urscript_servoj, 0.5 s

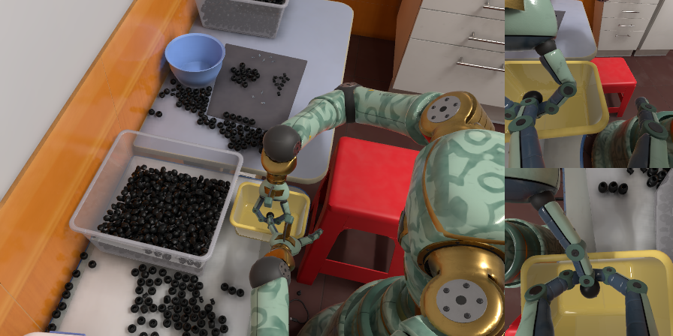R joints 55 41 -54 123 -105 85 -111, 344 -41 793, -1 44 -90, 100 1 0, 0, tips 0 -4 86, 0 2 86. L joints 74 46 -93 124 106 -25 42, 296 -46 804, -12 -89 -43, -99 14 0, 83, tips 0 50 96, 0 -50 96. Torso joints 250. Camera 290 451 1604, 11 -60 -79, -97 -22 3
servoj([0.9669, 0.7170, -0.9405, 2.1537, -1.8313, 1.4905, -1.9453]) # right
rq_move(255) # right
set_thumb([0.000, -0.004, 0.086]) # right
set_index([0.000, 0.002, 0.086]) # right
servoj([1.2887, 0.8103, -1.6248, 2.1567, 1.8504, -0.4381, 0.7340]) # left
rq_move(0) # left
set_thumb([0.000, 0.050, 0.096]) # left
set_index([0.000, -0.050, 0.096]) # left
set_torso([0.250])

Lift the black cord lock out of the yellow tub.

servoj([0.9667, 0.7342, -0.9290, 2.1539, -1.8183, 1.4923, -1.9565]) # right
set_thumb([0.000, 0.004, 0.081]) # right
set_index([0.000, -0.007, 0.079]) # right
servoj([1.2943, 0.8511, -1.6309, 2.1796, 1.8351, -0.4236, 0.7592]) # left
set_thumb([0.000, 0.049, 0.096]) # left
set_index([0.000, -0.054, 0.094]) # left
